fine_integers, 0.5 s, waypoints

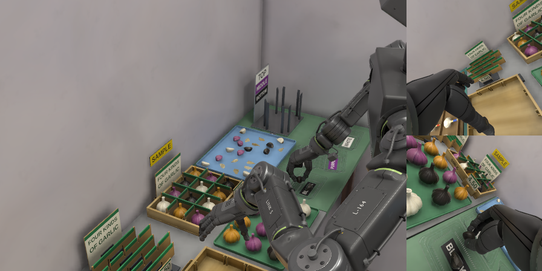R 286 -287 50, 1 0 -100, 100 5 1, 13, tips 13 25 105, 20 50 105, 6 51 106, -8 34 51, -18 33 46. L 436 181 198, 0 0 -100, -100 0 0, 81, tips 13 10 103, 18 -89 104, 3 -90 105, -11 -90 102, -24 -88 86. Base. Camera 264 1099 1033, 20 -83 -52, -98 -22 -3
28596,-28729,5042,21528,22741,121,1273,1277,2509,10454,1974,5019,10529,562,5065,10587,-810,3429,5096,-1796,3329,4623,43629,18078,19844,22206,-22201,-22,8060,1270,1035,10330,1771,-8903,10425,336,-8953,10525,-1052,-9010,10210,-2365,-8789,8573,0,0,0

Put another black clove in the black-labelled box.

26198,-26376,1776,22171,22224,34,1560,1277,2399,10456,1977,5223,10534,571,5276,10597,-816,3442,5079,-1778,3326,4617,43672,18090,19807,22210,-22207,-10,8060,1270,1035,10330,1771,-8903,10425,336,-8953,10525,-1052,-9010,10210,-2365,-8788,8573,-5,-2,0
